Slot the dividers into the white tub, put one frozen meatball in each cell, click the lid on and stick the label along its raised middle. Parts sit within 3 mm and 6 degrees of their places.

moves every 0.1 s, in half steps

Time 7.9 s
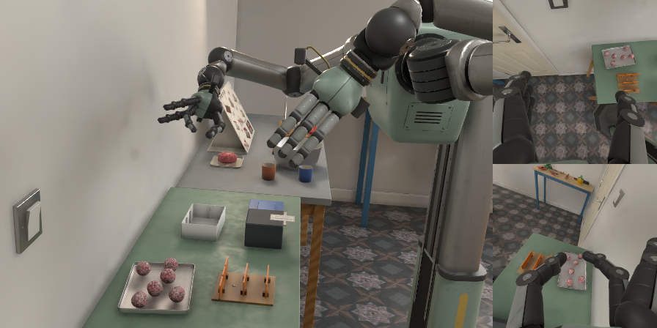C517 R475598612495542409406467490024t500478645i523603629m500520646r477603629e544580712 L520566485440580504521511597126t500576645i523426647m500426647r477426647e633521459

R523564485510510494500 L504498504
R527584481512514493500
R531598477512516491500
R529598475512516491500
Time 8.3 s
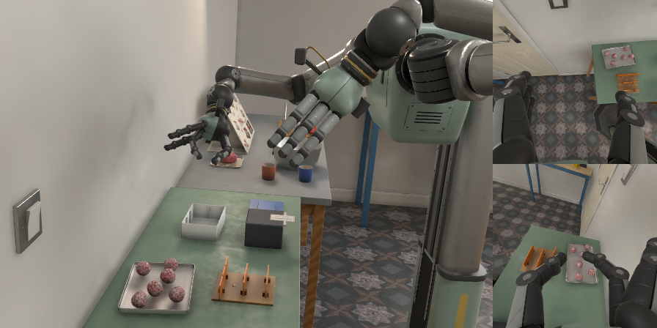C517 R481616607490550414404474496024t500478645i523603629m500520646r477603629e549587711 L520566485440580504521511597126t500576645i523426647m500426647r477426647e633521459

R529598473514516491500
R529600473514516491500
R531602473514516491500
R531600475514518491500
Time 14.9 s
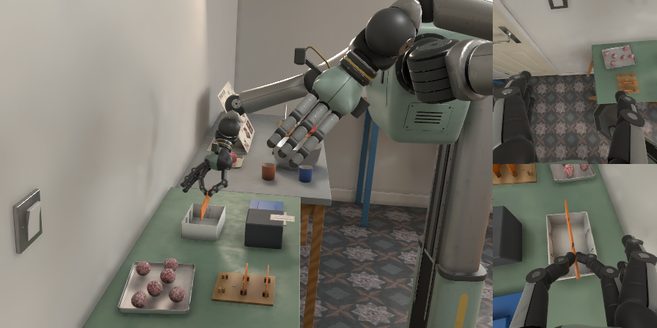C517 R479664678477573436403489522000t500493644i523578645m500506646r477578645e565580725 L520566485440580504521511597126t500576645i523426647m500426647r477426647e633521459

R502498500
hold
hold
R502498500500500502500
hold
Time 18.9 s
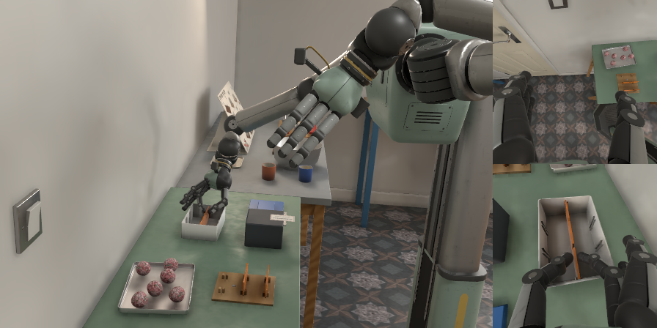C517 R479679678475568431404490524008t500487644i523582643m500512646r477582643e560588717 L519566485440580504521511597126t500576645i523426647m500426647r477426647e633521459

R504462496t500490501i500519488m500509501r500519488
R511452476i500513491r500513491
R520450453i500511492r500511492
R527464431502500500500i500507495r500507495
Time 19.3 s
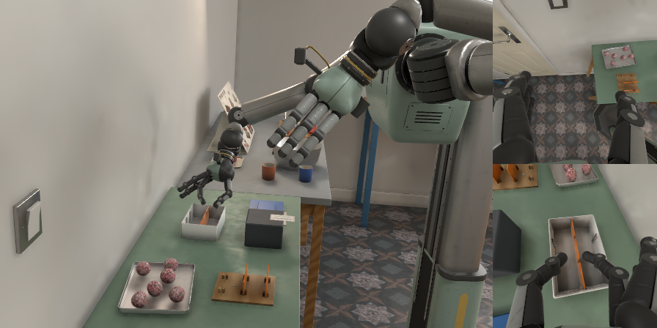C517 R481669670475568431404490524023t500479645i523599632m500519647r477599632e566586722 L520566485440580504521511597126t500576645i523426647m500426647r477426647e633521459

R532482415i500505496r500505496e526502509
R534494407502498500500
R534498403
R534500399i500502498r500502498
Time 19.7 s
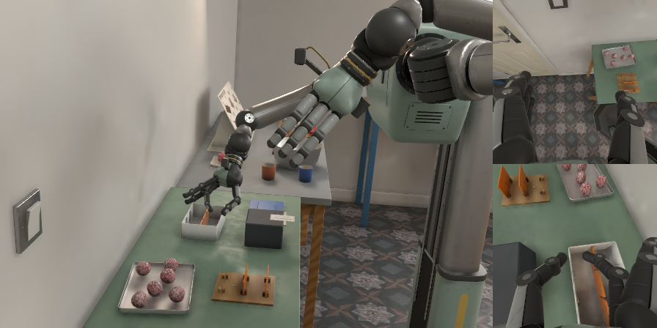C517 R488668650476569432403490523023t500479645i523601631m500520647r477601631e570588722 L520566485440580504521511597126t500576645i523426647m500426647r477426647e633521459

R536502401502500500500
R538502404
R536500405502498500500
R536502403
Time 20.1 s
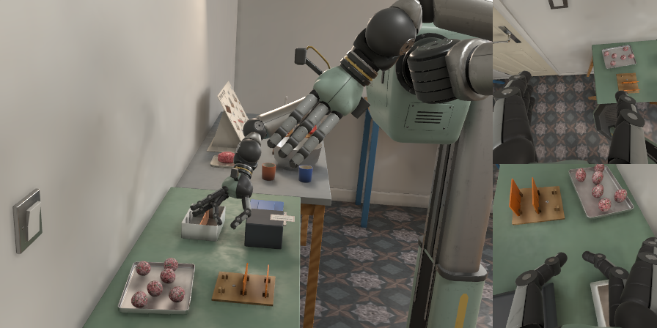C517 R495669628477571433403489522023t500479645i523601631m500520647r477601631e571594718 L520566485440580504521511597126t500576645i523426647m500426647r477426647e633521459

R534502403502498500500
R534502405
R536500403502500502500e490534462
R536500405502500502500
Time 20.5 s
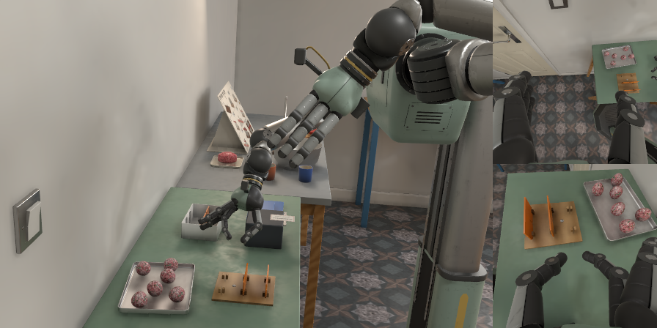C517 R503670607477572434403488522023t500479645i523601631m500520647r477601631e570602710 L520567485440580504521511597126t500576645i523426647m500426647r477426647e633521459

R536500407502498500500
R532500415
R527500429502500500500
R520500451
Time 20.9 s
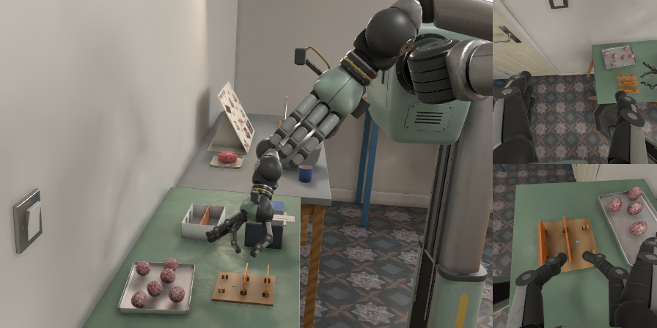C517 R509670589477573435403488521023t500479645i523601631m500520647r477601631e568610699 L520567484440580504521510597126t500576645i523426647m500426647r477426647e633521459

R513498471
R507498484
R504500494
hold
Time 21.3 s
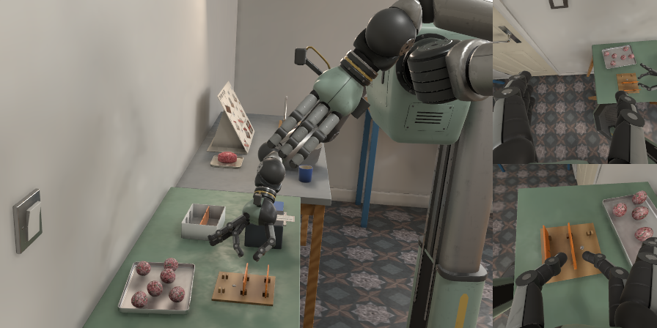C517 R510670586477573435403488521023t500479645i523601631m500520647r477601631e568612696 L520566485440580505521511597126t500576645i523426647m500426647r477426647e633521459

hold
hold
R500512498500498500500
R498524494
R498530492
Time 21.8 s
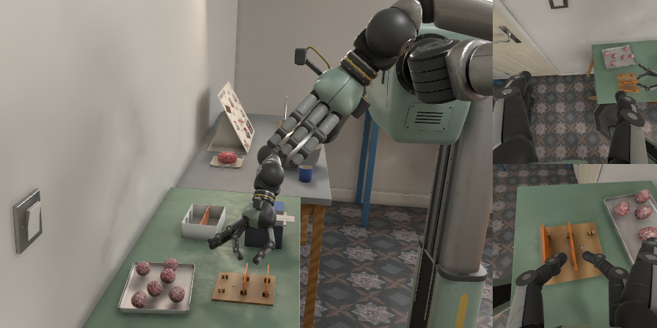C517 R509673585478573435403488520023t500479645i523601631m500520647r477601631e568613695 L520566485440580505521510597126t500576645i523426647m500426647r477426647e633521459

R498530494
R498524496
R500516496
R502510498
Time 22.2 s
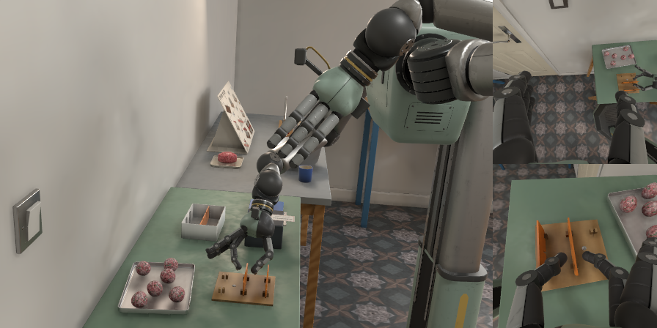C517 R509678583478573435403488520023t500479645i523601631m500520647r477601631e568614692 L520567484440580505521510597126t500576645i523426647m500426647r477426647e633521459

hold
hold
R502500502
hold
